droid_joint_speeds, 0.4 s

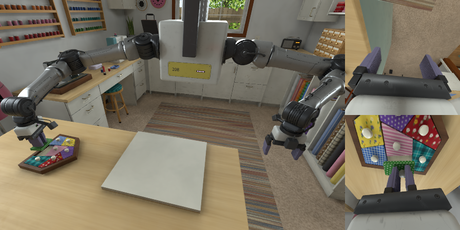R joints 62 70 -76 78 -97 76 -102, 499 -564 921, 0 0 -100, 94 34 0, 15. L joints 6 85 -29 130 71 -76 44, 320 412 938, 0 0 -100, 0 100 0, 94. Torso joints 466. Base. Camera 873 116 1398, -82 -20 -54, -25 97 1

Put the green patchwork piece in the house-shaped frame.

[0.03, -0.01, -0.11, -0.05, 0.03, -0.07, -0.06, 0.90, 0.00, 0.00, 0.00, 0.00, 0.00, 0.00, 0.00, 0.00, 0.000, 0.000, 0.000, 0.000]
